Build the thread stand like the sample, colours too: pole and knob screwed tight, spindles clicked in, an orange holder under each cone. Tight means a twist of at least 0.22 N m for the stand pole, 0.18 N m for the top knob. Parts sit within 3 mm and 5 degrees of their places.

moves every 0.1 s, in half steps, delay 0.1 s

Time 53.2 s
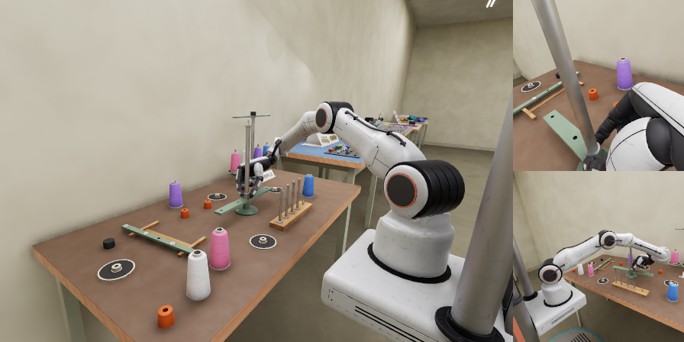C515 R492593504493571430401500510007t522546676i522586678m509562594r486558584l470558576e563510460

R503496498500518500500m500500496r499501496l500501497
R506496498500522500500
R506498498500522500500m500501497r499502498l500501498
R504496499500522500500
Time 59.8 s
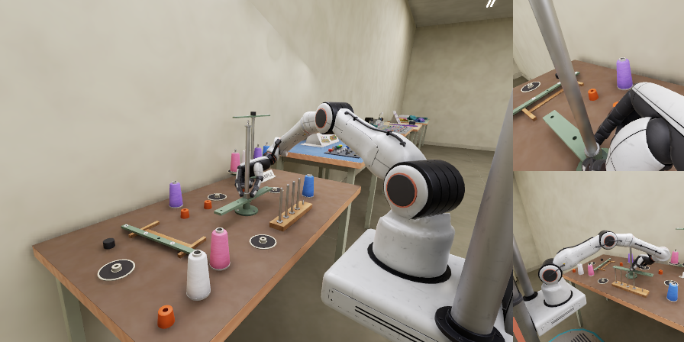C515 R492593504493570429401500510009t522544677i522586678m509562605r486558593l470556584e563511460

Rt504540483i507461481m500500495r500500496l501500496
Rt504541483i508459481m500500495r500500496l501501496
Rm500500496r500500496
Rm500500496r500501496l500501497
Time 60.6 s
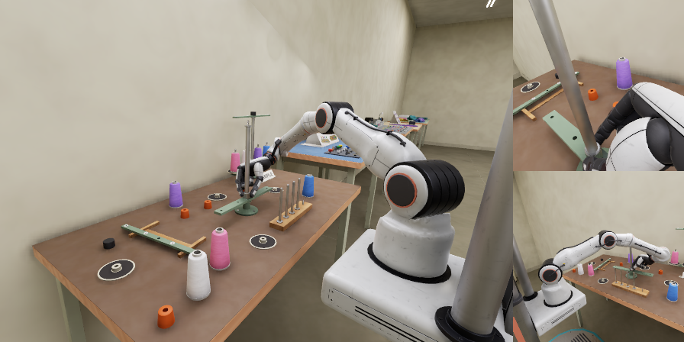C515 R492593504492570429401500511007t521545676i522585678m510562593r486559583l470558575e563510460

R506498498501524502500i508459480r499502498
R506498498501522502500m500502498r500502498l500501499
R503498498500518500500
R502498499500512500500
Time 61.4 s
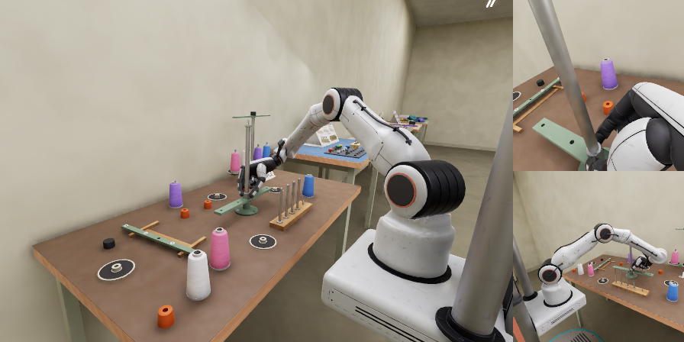C515 R493593504481570431404502527007t518547675i522587678m510564589r486561579l469560572e566501457

hold
hold
R500500500502506503500
R501500502504510502500
hold
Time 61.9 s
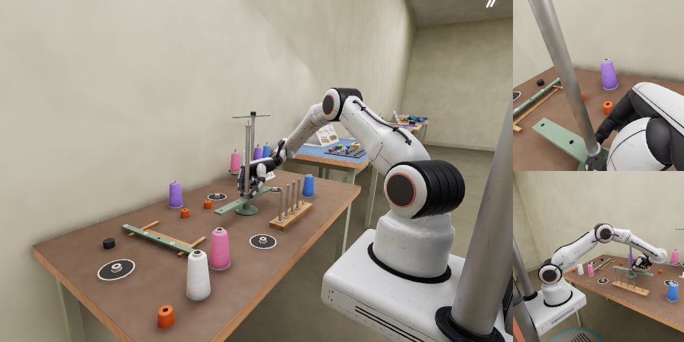C515 R493593504480570432404500529008t519547676i522587678m510564589r486561579l469560572e567500457

R500500500t511540484i508458480
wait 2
Rt505521494i503477492
R500498500t499500500i500499500
Rt500499500i500501500
R500498500t500499500i500501500
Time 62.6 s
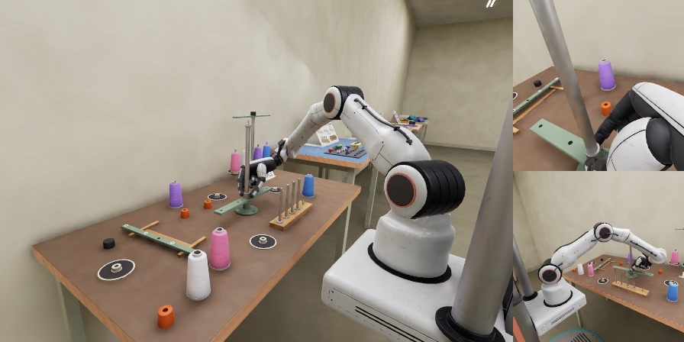C515 R493593504479571433405500531010t518544676i522588679m510564589r486561579l469560572e567499456

R503494508501502502500t500499499i500502499
R507488517t500499499i500502499
R510482522t501493500i499508500m500497504r500500504l501498504
R510482522t502494501m500499505r500498505l500498504
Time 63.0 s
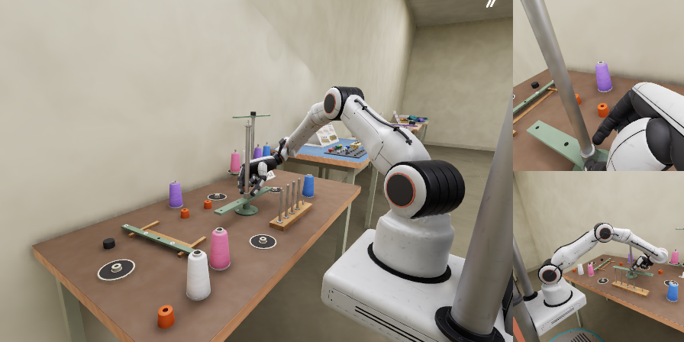C515 R493591507478571433405500531013t519542675i522590678m510564590r486561580l469560572e568499456

R510482522i500504500m499499510r500497510l501497508
R508482522l500499505
R506484520500502500500t501500500m499500504r500500505l500500504
R507488514502502499500m500500503r500500503l500500502
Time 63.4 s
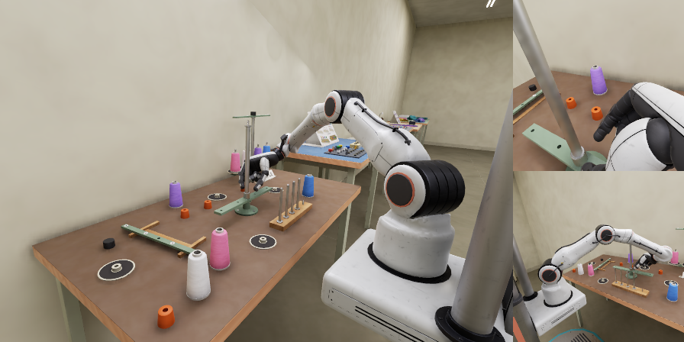C515 R495587512477571433405499532021t520537676i522597678m509562600r486557590l469556580e569502458

R505490507503502501500m500500503r500500503l501500502
Rm500500503l501500502
Rm500500503l501500502
Rm500500503
Rl500499501
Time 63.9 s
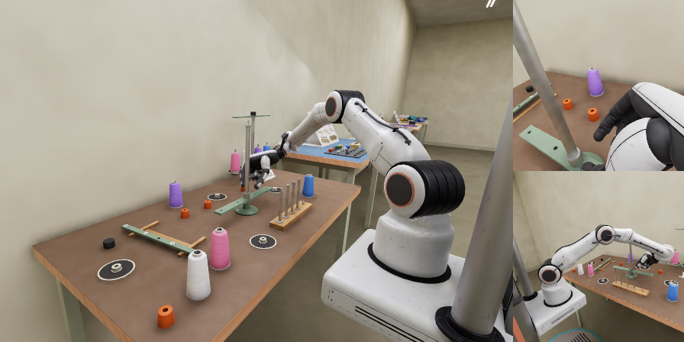C515 R496586514476571434406499533020t521537676i522597678m509562604r486558593l470556584e569502458

Rt500495502i499507502
Rt500479503i498524503
Rt500464502i499540500
Rt501461498i501540496
Rt500469495i501525495
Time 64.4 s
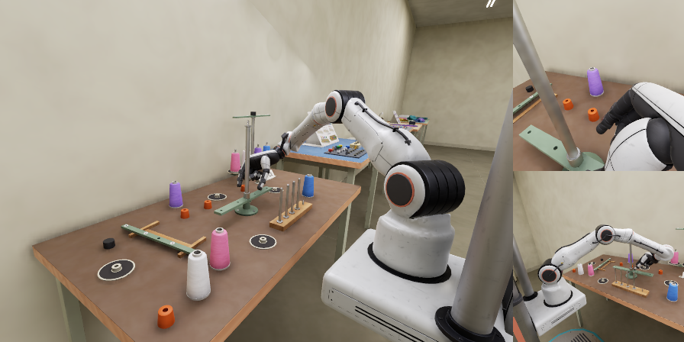C515 R496586514476571434406499533056t521515680i520623681m509562605r486558593l469556584e569502458

Rt500483496
hold
hold
hold
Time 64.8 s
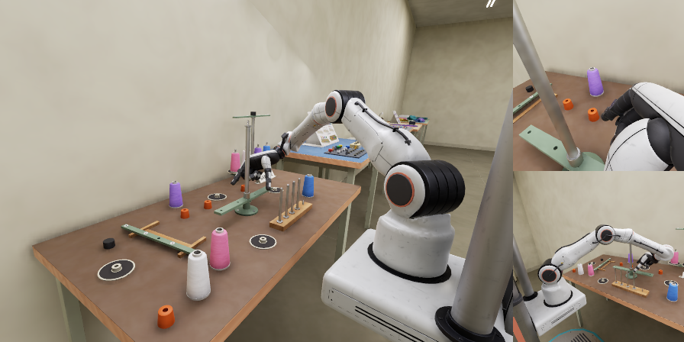C515 R496586514476571434406499533097t521484675i521645677m509562605r486558593l469556584e569502458

R505486497503506498500t500512502i500494501
R510470493509512496500t500517502i500489501
R518456490512514496500t500515501i500491500
R524450489511514495500t500511500i500494499
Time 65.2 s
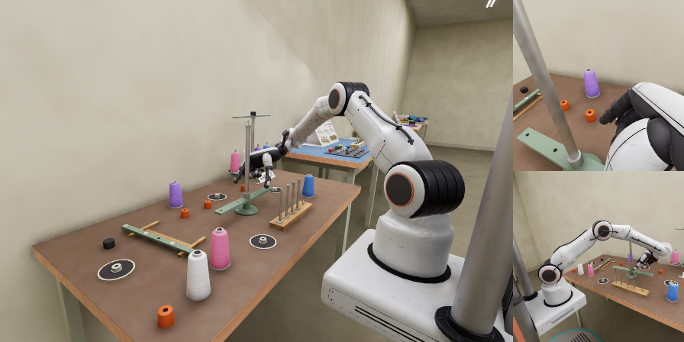C515 R497583514474574439408499538078t521499677i521634680m509562605r486558593l469556584e571496455

R529450485511514495500t500511500i500493499
R530450484513514494500t500512500i500490500
R535454483512514492500t500510500i500490500
R538456481510514493500t500509500i500489500
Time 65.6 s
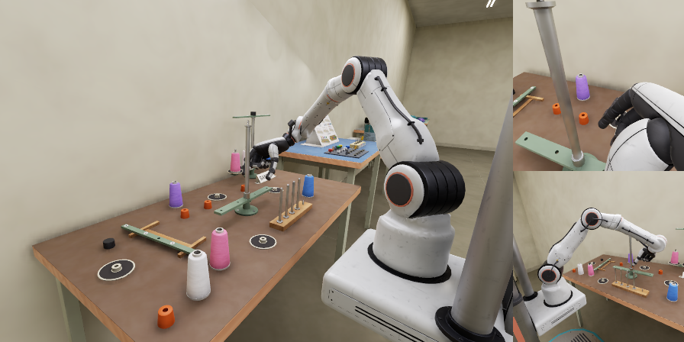C515 R503572512470581449413499549058t521513677i521624678m509562605r486558593l469556584e575480444

R541462482510514493500t500508495i500490498
R541466482510514493500t500509489i500489490
R541470482509514492500t500509485i501488481
R544472482509514492500t500504490i502489482
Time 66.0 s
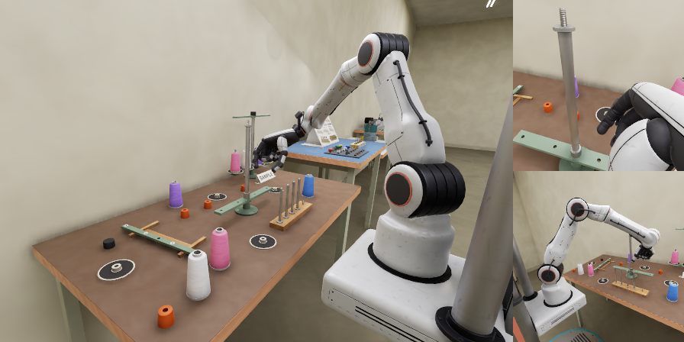C515 R513564508469586460420499560035t522527666i522605667m509562605r486558593l469556584e581466427

R546476483509514492500t501504490i502490490
R544482482509514492500t502509492i501491497
R544486482509514492500t502512494i500497499
R545488484508514490500t500500501i501498499l501500500
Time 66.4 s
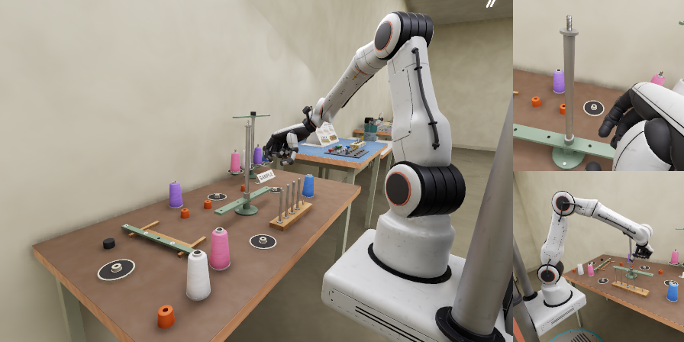C515 R523561505470590470428499569020t523537655i524594657m509562605r486558593l469556584e585459414

R546490485508514490500t500504499i501491496m500500497r500500498l501500498
R544494487508514490500t500498499i500498500m500500501r500500501l501500500
R544498487506516491500t501504499m500500501l500500501
R543502488506516491500t501507498i500496500m500501500r500500499l500500499
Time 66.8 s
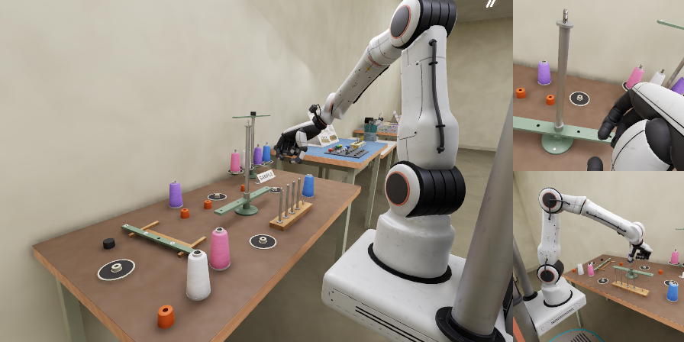C515 R533560503472594479437499577017t524538655i524592656m509562605r486557594l470556584e588455403

R543504488506516491500t501502500i500501501m500500501r500499500l500500501
R541506489505514489500t500500501m500500501l500500501
R538512491505514489500t500498501r500500501
R534516493505516489500
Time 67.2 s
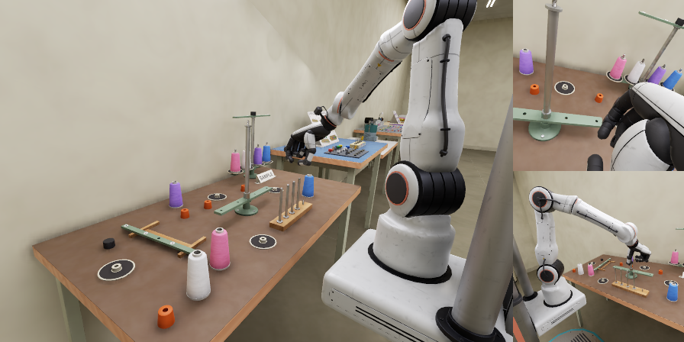C515 R542562501476596486446499584015t524541655i525592657m509562606r486557594l470556585e589453394

R532522493505518489500
R527526493505516489500
R517532496505514489500
R508532497504512492500
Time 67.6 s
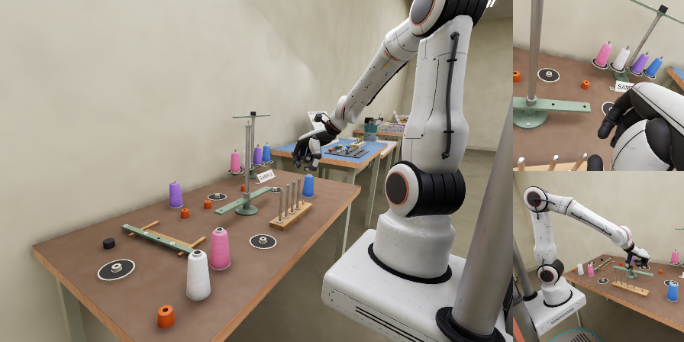C515 R549568501482598492458500591015t524541655i525592657m509562606r486557594l470556585e589453390

R503522498502508496500
hold
hold
hold
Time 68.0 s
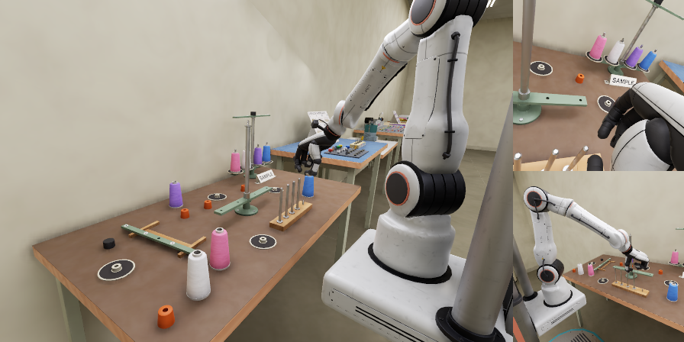C515 R549571500483598493461499592015t524541655i525592657m509562606r486557594l470556585e589453390

hold
hold
R500500500
hold
R500500500
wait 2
R488522496499498498500
R477544494
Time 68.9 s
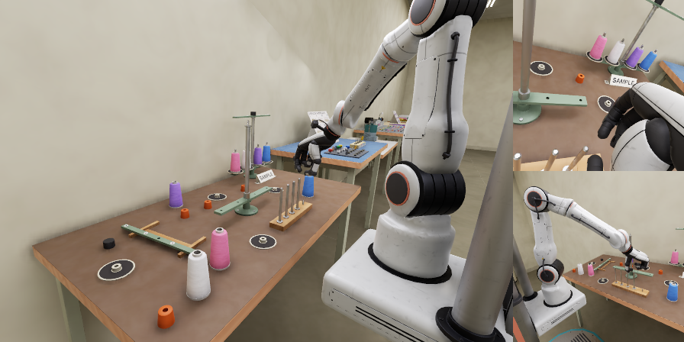C515 R548572500483598493460500592015t524541655i525593657m509562606r486557594l470556585e589453391

R482552495501498497500
R494544499
R502526499
hold
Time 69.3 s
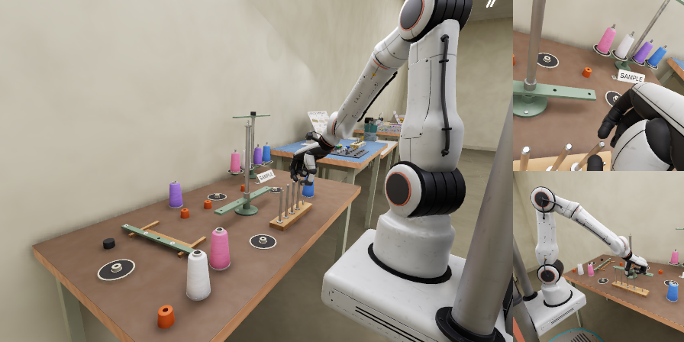C515 R546582500485599492459501591015t524541655i525593657m509562606r486557594l470556585e588454397

hold
R499498498500500500500
hold
R500498500
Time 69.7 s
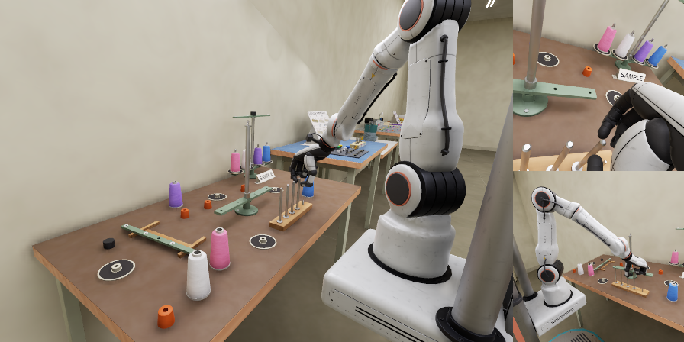C515 R546582500485599493459501591015t524541655i525593657m509562606r486557594l470556585e588454397

Rt500504500i500497500
R500496500t500507500i500495500
Ri500495500
Rt500503500i501494500
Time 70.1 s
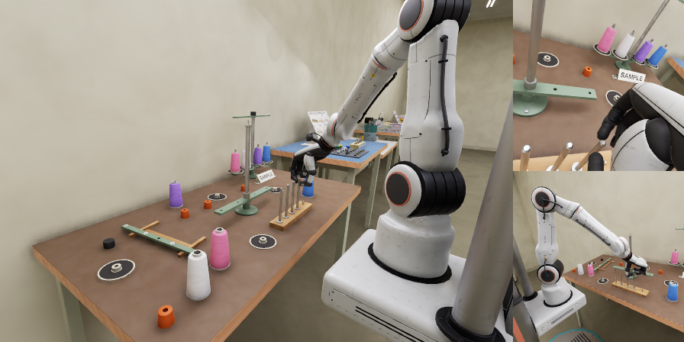C515 R546581500485599493459501591008t524546655i525589657m509562606r486557594l470556585e588454397

Ri501494500
Rt500501500i501494500
Rt500503500i500494500
Rt500504500i500494500
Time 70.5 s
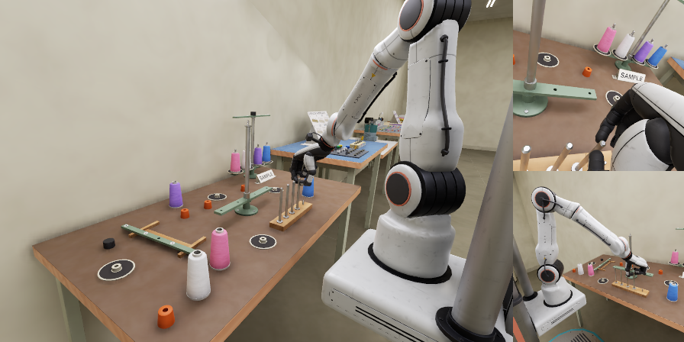C515 R546581500485599493459501591002t524548655i526581657m509562605r486557594l470556585e588454397

Rt500504500i501494500
Rt500500499i500499499
Rt501503498i501496497m500500499r500500499l501500499
Rt501508496i501492495m500500495r500500496l501500496
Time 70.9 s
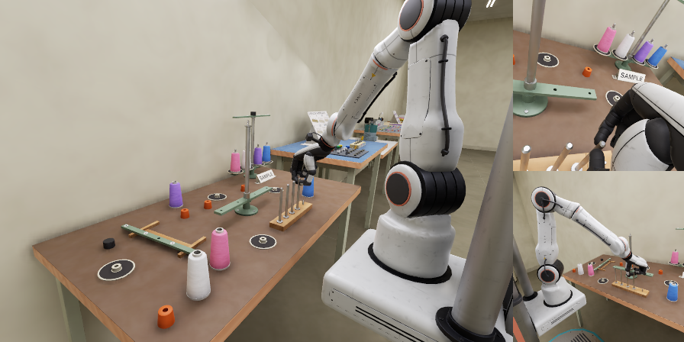C515 R546581500485599493459501591000t524550654i526578657m509562605r486557594l470556585e588454397

Rt501511495i502489494
Rm500500495r500500496l501501496
Rt501511496i502490495m500500495r500500496l501501496
R500496500r500500496
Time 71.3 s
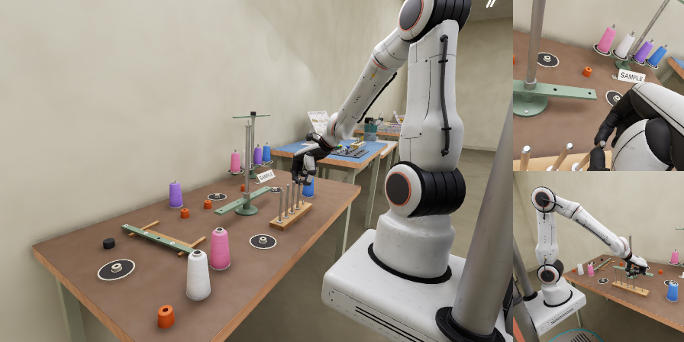C515 R546582500485599493459501591000t524551654i526577656m509562599r486557589l470556580e588454397

R500484500m500500496r500501496l500501497
R501468497m500500496r499501496l500501497
R499448498499506503500
R497434499498510501500i502489494m500500496r499501497l500501497
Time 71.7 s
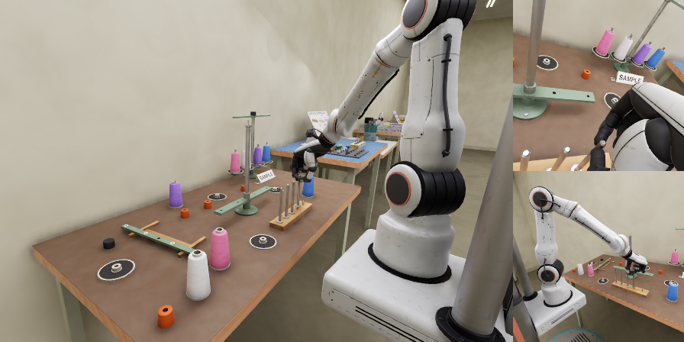C515 R545575500484598493461500592000t524552654i526577657m510562593r486557583l470558575e588453393

R493422500500514500500
R486412500500520500500m500501497r500502498l500501498
R479416498499522498500
R473428497499524498500m500502499r500502498l500501499
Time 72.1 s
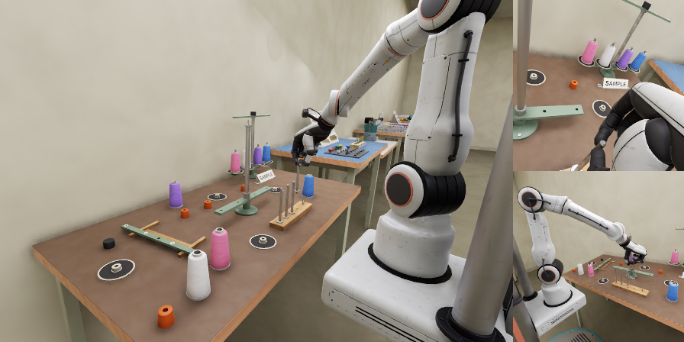C515 R543560500483598495472500596000t524552654i526577657m510563590r486559581l469559573e590453384

R469436494499526498500
R465446492500526500500
R464456491498528501500
R460464488497530499500
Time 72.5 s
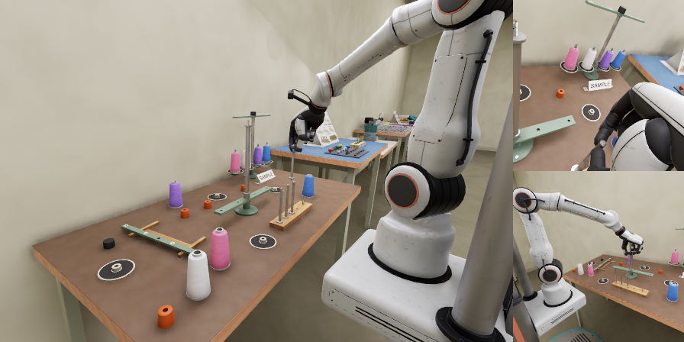C515 R535545499482598499495500600000t524552654i526577657m510564589r486560580l469560572e593453376

R457472486499534498500
R453478484500536500500
R453488484500536500500
R451494485500536500500
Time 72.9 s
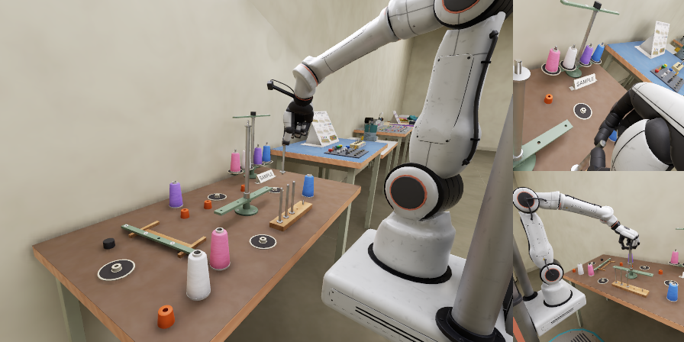C515 R527540496483598503519500598000t524552654i526577657m510564589r486560579l469560572e593453377

R450500484497536499500
R451504482497536499500
R450510484497538499500
R450512484497538499500
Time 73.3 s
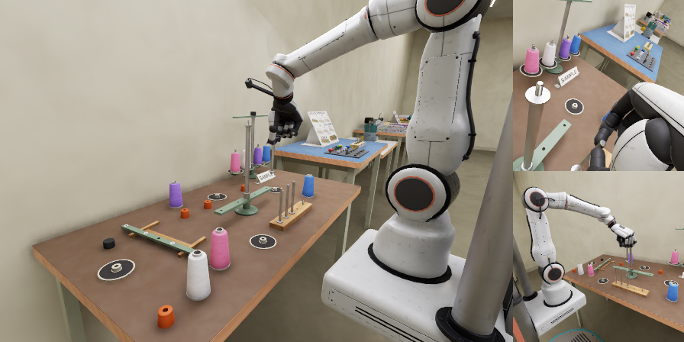C515 R515540493485598509549500587000t524552654i526577657m510564589r486560579l469560572e585453386

R451516485497536499500
R452520487497536499500
R450522491497536499500
R450524491498536501500
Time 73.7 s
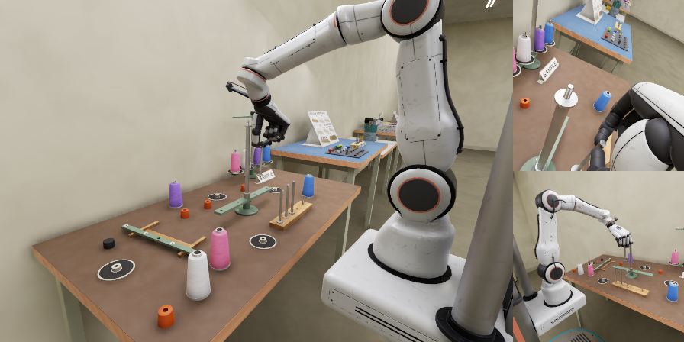C515 R504544490488599512572500570000t524552654i526577657m510564589r486560579l469560572e572456396

R448528492498536501500
R449530494497536499500
R450536498497536499500
R451542500498536501500
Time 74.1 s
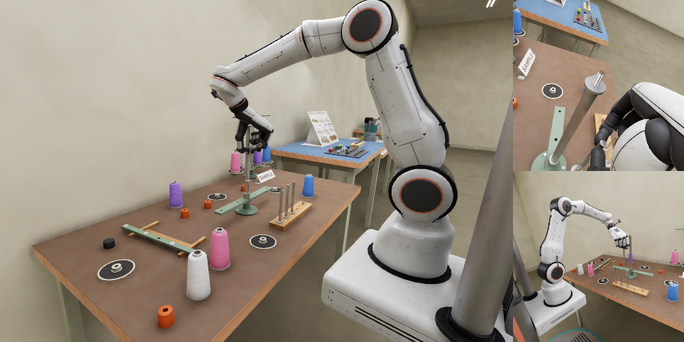C515 R493551489493599515589500546000t524552654i526577657m510564589r486560579l469560572e555463405

R455550502498534501500
R463554503498528501500
R478552503498518501500
R491540501499510503500
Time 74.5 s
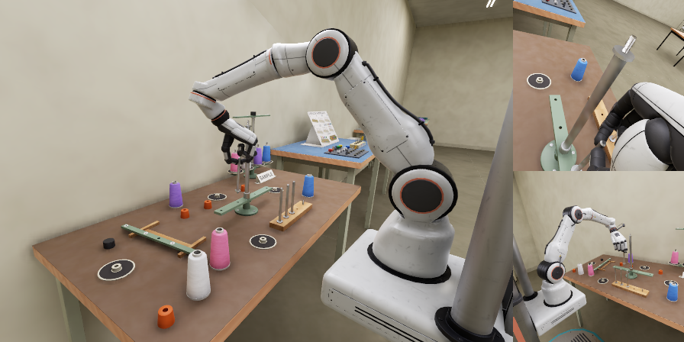C515 R484562490497599516597499526000t524552654i526577657m510564589r486560579l469560572e541474413

R498518501
R503502501t503510495r499501500
hold
R502498499500500500500
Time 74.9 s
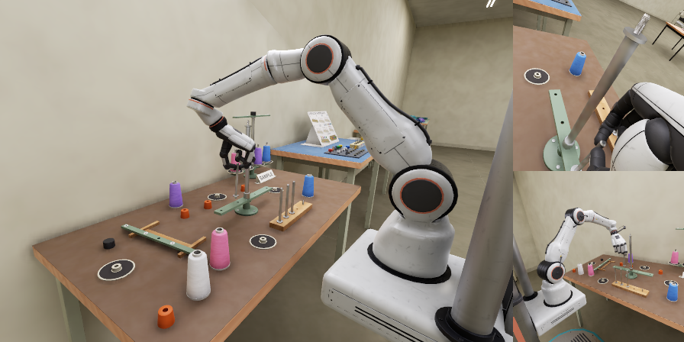C515 R484565490496599516597500524000t525552654i526577657m510564589r485561580l469560572e540475414

hold
hold
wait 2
R504496499
hold
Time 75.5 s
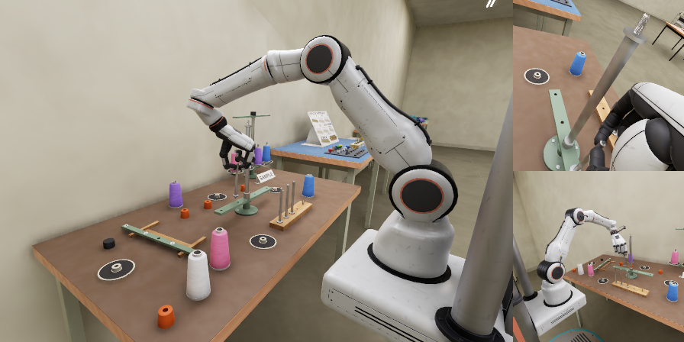C515 R484565490496599516597500524000t525552654i526577657m510564589r485561580l469560572e540475414

hold
R503500501
hold
hold
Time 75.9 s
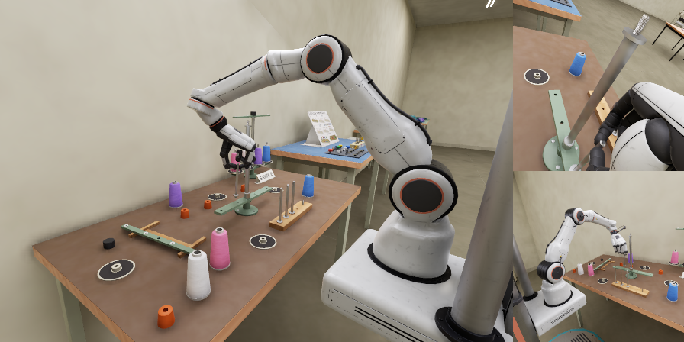C515 R484565490496599516597500524000t525552654i526577657m510564589r485561580l469560572e540475414

R503502501501500497500
R503506501500500493500
R502512499500500493500
R503514501501500494500
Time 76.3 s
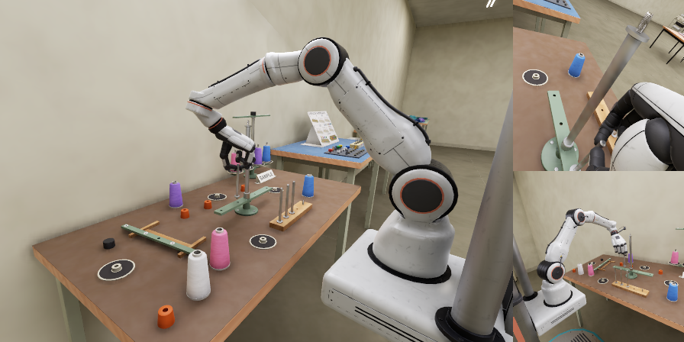C515 R485567490500599516597496524000t525552654i526577657m510564589r485561580l469560572e538477414

R503510501
hold
hold
R503496498
hold
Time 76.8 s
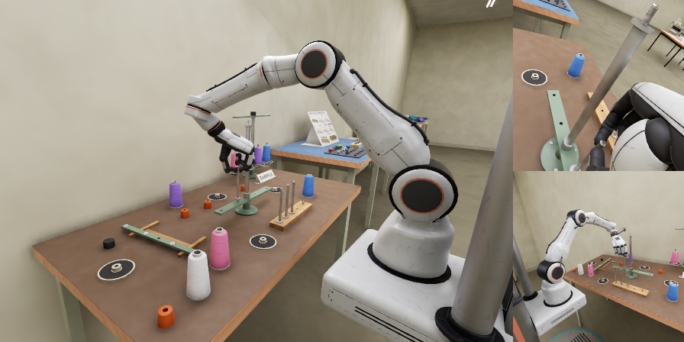C515 R485568490501599516597495524000t525552654i526577657m510564589r485561580l469560572e538478415

hold
R502498499
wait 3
R502502499
R502506499
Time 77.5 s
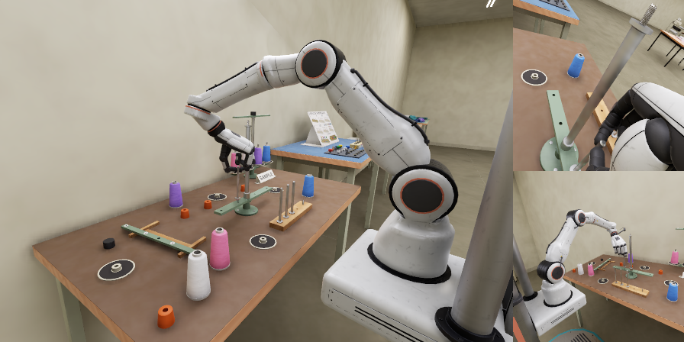C515 R485568490501599516597495524000t525552654i526577657m510564589r485561580l469560572e538478415

R503508498
R504508499
R503508501
R503508501
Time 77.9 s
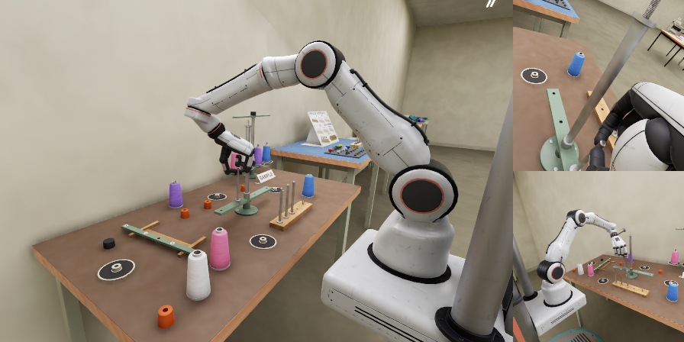C515 R485570490501599516597495524000t525552654i526577657m510564589r485561580l469560572e538478415

R502506499
R502506499
hold
Rt501510496
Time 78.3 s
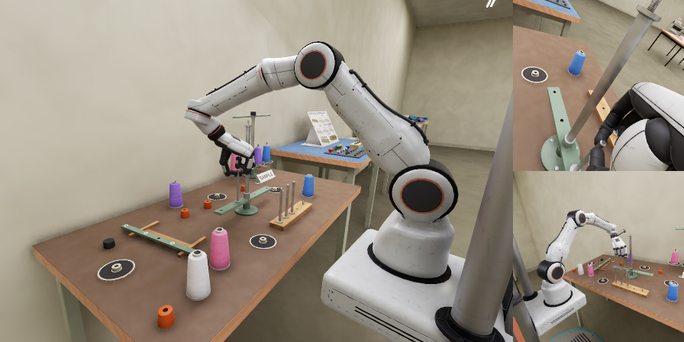C515 R485571490501599516597495524000t525552654i526577656m510564589r485561580l469560572e537478415

R503498501
hold
hold
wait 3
R502502499t502516493i503484491m500500501l501499501
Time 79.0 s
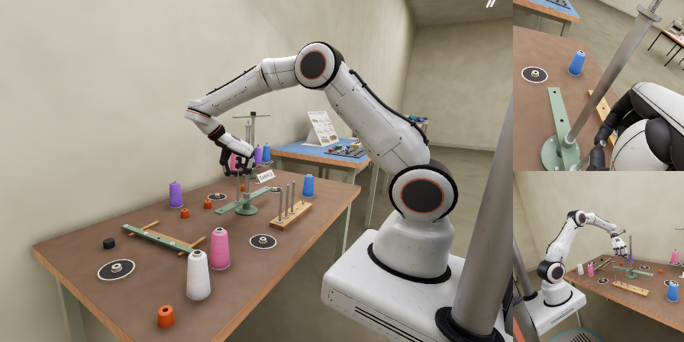C515 R485571490501599516597495524000t525552654i526577656m510564589r485561580l469560572e537478415

R502506499t503523488i505478486
R502510499t503524488i503477485l501500500
R502514499i503476484
R503520498t505524488m500500499
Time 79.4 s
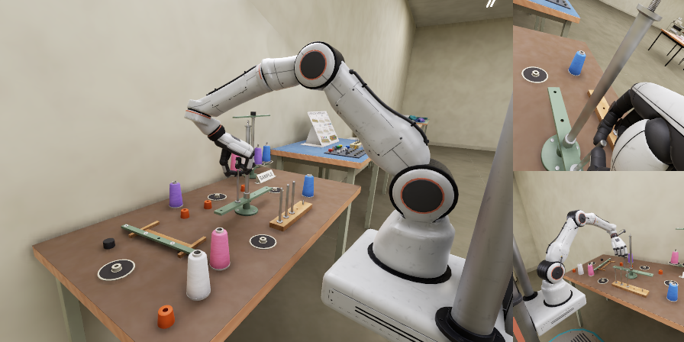C515 R485571490501599517597495524000t524552653i527577656m510564590r485561580l469559573e537478415

R503524498i505476485
R502498499
hold
hold
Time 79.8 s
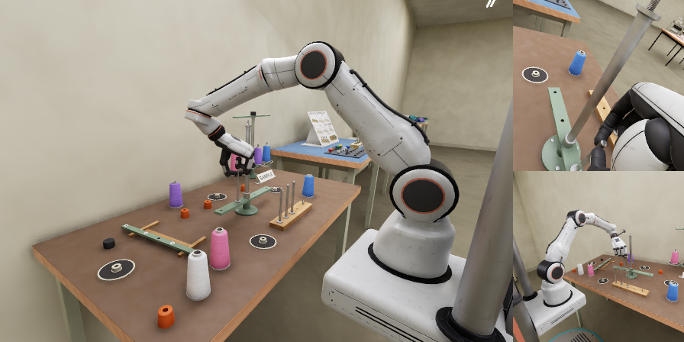C515 R485571490501599516597495524000t524552654i526577657m510564589r485561580l469560573e537479415

hold
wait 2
R503498498
R503496498
R502494499
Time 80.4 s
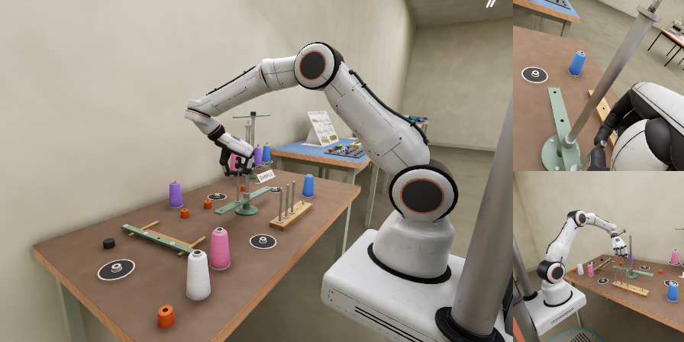C515 R485571490501599516597495524000t524552654i526577657m510564589r485561580l469560573e537478415

R502494499
hold
hold
hold
